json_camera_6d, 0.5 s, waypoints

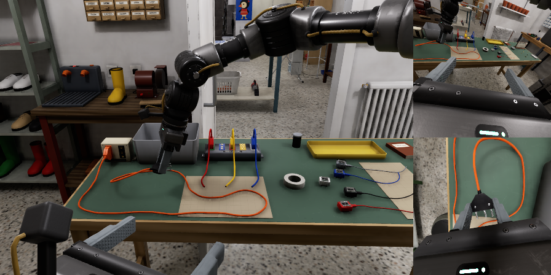R -129 77 821, -31 90 32, -24 -40 89, 45. L -45 120 331, 42 -18 89, 91 13 -40, 110. Camera 1358, -2 -91 -42
{"right": {"position": [-0.129, 0.077, 0.821], "rotation": [-0.922, -0.197, -0.334, -0.236, -0.400, 0.886], "gripper": 0.045}, "left": {"position": [-0.045, 0.120, 0.331], "rotation": [0.041, -0.976, -0.212, 0.906, 0.126, -0.405], "gripper": 0.110}}

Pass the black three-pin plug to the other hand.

{"right": {"position": [-0.117, 0.020, 0.773], "rotation": [-0.946, -0.289, -0.147, -0.045, -0.332, 0.942], "gripper": 0.030}, "left": {"position": [-0.042, 0.100, 0.365], "rotation": [-0.146, -0.975, -0.167, 0.933, -0.079, -0.352], "gripper": 0.040}}
